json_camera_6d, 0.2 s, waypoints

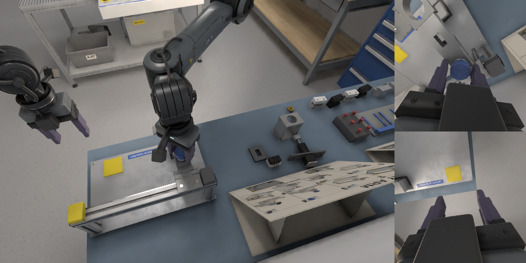R -335 7 558, 2 58 82, -96 24 -14, 63. L -44 56 576, 2 57 82, 86 41 -31, 46. Base. Camera 1500, -2 -57 -82
{"right": {"position": [-0.335, 0.007, 0.558], "rotation": [0.281, 0.780, -0.559, -0.959, 0.243, -0.143], "gripper": 0.063}, "left": {"position": [-0.044, 0.056, 0.576], "rotation": [0.514, -0.710, 0.481, 0.857, 0.413, -0.308], "gripper": 0.046}, "base": [0.000, 0.000, 0.000]}

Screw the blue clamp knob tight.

{"right": {"position": [-0.335, 0.007, 0.558], "rotation": [0.281, 0.780, -0.559, -0.959, 0.243, -0.143], "gripper": 0.064}, "left": {"position": [-0.044, 0.056, 0.576], "rotation": [0.251, -0.798, 0.549, 0.968, 0.196, -0.158], "gripper": 0.046}, "base": [0.000, 0.000, 0.000]}
